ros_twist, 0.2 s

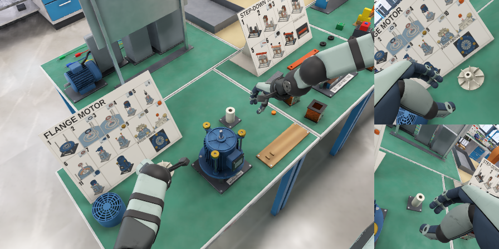R 547 -221 230, 12 22 -97, 88 -48 0, 30, tips 12 18 104, 20 60 105, 5 61 106, -8 34 55. L 617 147 145, 5 -20 -98, -100 -9 -3, 38, tips 13 -14 104, 20 -65 106, 5 -65 106, -8 -34 56. Base. Camera 179 297 902, 53 -35 -77, -64 -76 -10

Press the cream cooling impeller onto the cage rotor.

right_twist: {linear: {x: 0.046, y: -0.247, z: -0.092}, angular: {x: 0.21, y: -0.14, z: 0.28}}
right_gripper: {position: 0.030}
right_thumb: {thumb_x: 0.000, thumb_y: 0.000, thumb_z: 0.000}
right_index: {index_x: 0.000, index_y: 0.000, index_z: 0.000}
right_middle: {middle_x: 0.000, middle_y: 0.000, middle_z: 0.000}
right_ring: {ring_x: 0.000, ring_y: 0.000, ring_z: 0.000}
left_twist: {linear: {x: 0.167, y: -0.121, z: -0.138}, angular: {x: 0.47, y: 0.09, z: -0.51}}
left_gripper: {position: 0.038}
left_thumb: {thumb_x: 0.000, thumb_y: 0.000, thumb_z: 0.000}
left_index: {index_x: 0.000, index_y: 0.000, index_z: 0.000}
left_middle: {middle_x: 0.000, middle_y: 0.000, middle_z: 0.000}
left_ring: {ring_x: 0.000, ring_y: 0.000, ring_z: 0.000}
cmd_vel: {linear: {x: 0.000, y: 0.000}, angular: {z: 0.00}}
